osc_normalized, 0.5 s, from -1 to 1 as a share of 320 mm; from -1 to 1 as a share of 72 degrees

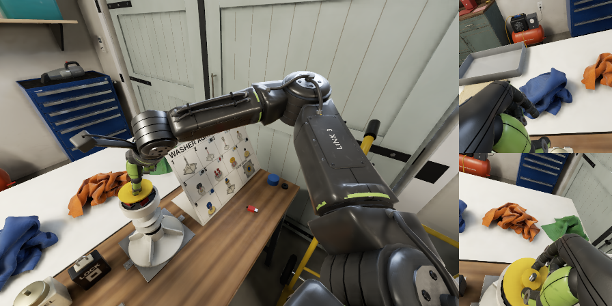R 500 -52 1065, 2 30 -95, 99 -12 -2, 15, tips 16 27 124, 15 68 125, 6 45 64, -10 43 57, -22 42 51. L 503 248 1062, 20 -28 -94, -82 -57 -1, 18, tips 15 -23 124, 15 -70 126, 6 -43 74, -10 -41 66, -22 -39 60. Base. Head -37 35. Camera 93 -52 1401, 65 -49 -58, -60 -80 0

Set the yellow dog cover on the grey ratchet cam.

[0.000, 0.000, -0.037, 0.000, 0.000, 0.000, 1.00, 0.000, 0.000, 0.000, 0.000, 0.000, 0.000, 0.000, 0.000, 0.000, 0.000, 0.000, 0.000, 0.000, 0.000, 0.000, 0.000, 0.000, 0.000, 0.000, 0.000, 0.000, 0.61, 0.000, 0.000, 0.000, 0.000, 0.000, 0.000, 0.000, 0.000, 0.000, 0.000, 0.000, 0.000, 0.000, 0.000, 0.000, 0.000, 0.000, 0.000, 0.000, 0.000]
